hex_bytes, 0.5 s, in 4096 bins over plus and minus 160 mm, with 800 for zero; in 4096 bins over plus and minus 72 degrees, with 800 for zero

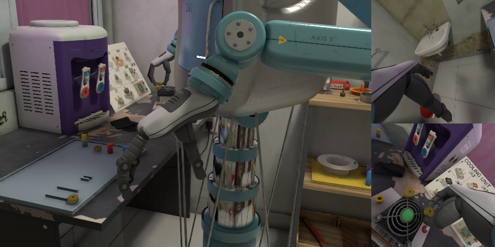R -106 320 1578, 1 100 0, -100 1 -4, 26, tips 16 26 125, 24 67 125, 6 67 125. L -27 241 483, 0 100 0, 90 0 43, 96, tips 15 12 123, 21 -106 124, 4 -106 125. Base. Camera 1163, 1 31 95, 100 -2 0

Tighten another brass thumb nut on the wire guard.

8007FC7F87F47FB5B9BA2800800800800800800800800800800800800800800800000800800800800800800800800800800800800
